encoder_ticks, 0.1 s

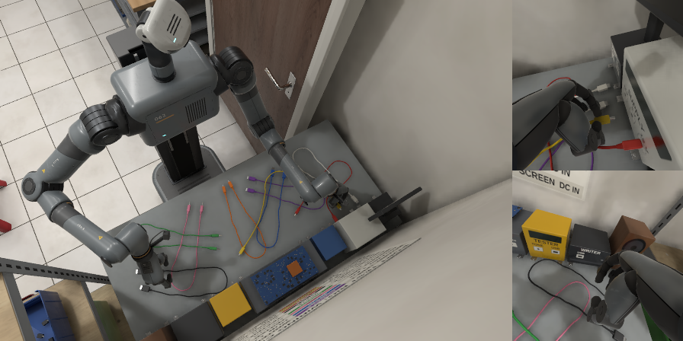R joints -4 61 0 120 -134 70 -124, 485 -283 137, 3 26 -97, 91 -41 -9, 13, tips 17 26 108, 26 67 109, 6 44 75, -13 40 67. L joints 18 12 2 83 -15 -90 111, 596 399 46, 38 -15 -91, 21 -95 25, 0, tips 16 -35 108, 25 -56 110, 6 -45 63, -14 -43 57. Torso joints 748. Base. Camera 674 -149 1342, -26 25 -93, 53 84 7
1998,2739,2053,3409,518,2846,632,13,17,26,108,26,67,109,6,44,75,-13,40,67,2251,2186,2066,2995,1877,1018,3314,0,16,-35,108,25,-56,110,6,-45,63,-14,-43,57,748,0,0,2048

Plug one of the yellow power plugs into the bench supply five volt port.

1996,2739,2054,3411,518,2846,633,13,17,26,108,26,66,109,6,44,75,-13,40,67,2272,2189,2066,2964,1882,1036,3316,1,24,-62,89,23,-29,86,6,-45,63,-13,-43,56,748,0,0,2048
